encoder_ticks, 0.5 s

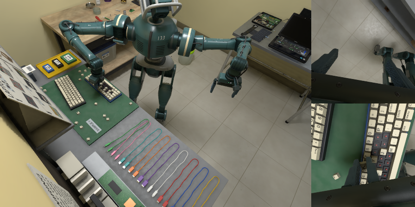R joints 98 70 -115 130 -103 85 -20, 328 -306 874, -2 -17 -98, -99 15 -1, 16. L joints 32 102 -16 109 105 -102 16, 322 472 1068, 0 0 -100, 0 -100 0, 110. Torso joints 373. Base. Camera 1074 210 1825, -60 -8 -80, -24 97 8
3165,2843,745,3529,879,3011,1824,16,2411,3205,1870,3289,3245,884,2230,110,373,0,0,2048

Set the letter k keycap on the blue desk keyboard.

3139,2986,736,3628,853,3041,2013,11,2412,3205,1870,3290,3245,884,2230,110,373,0,0,2048
